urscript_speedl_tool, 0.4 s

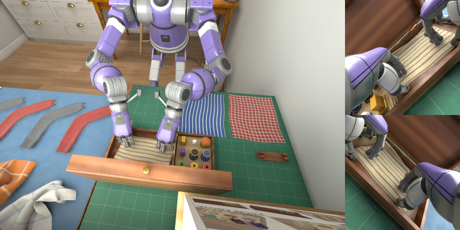R -175 594 310, 0 100 -4, 14 -4 -99, 21, tips 15 29 124, 24 65 126, 6 66 126, -10 40 66. L -33 594 290, -1 100 -3, 34 4 94, 26, tips 15 -27 124, 23 -67 125, 6 -67 125, -10 -40 66. Base. Camera 1379, 0 81 59, 100 0 0

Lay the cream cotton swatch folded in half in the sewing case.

speedl(in_tool([0.001, -0.002, 0.001, 0.00, 0.00, 0.00]), a=5) # right
rq_move(217) # right
set_thumb([-0.001, 0.007, -0.001]) # right
set_index([0.000, -0.015, 0.000]) # right
set_middle([0.000, -0.015, 0.000]) # right
set_ring([0.000, 0.000, 0.000]) # right
speedl(in_tool([-0.001, 0.000, -0.003, 0.00, 0.00, 0.00]), a=5) # left
rq_move(204) # left
set_thumb([0.001, -0.011, -0.001]) # left
set_index([0.000, 0.010, 0.000]) # left
set_middle([0.000, 0.013, 0.000]) # left
set_ring([0.000, 0.000, 0.000]) # left
set_base([0.000, 0.000, 0.000])
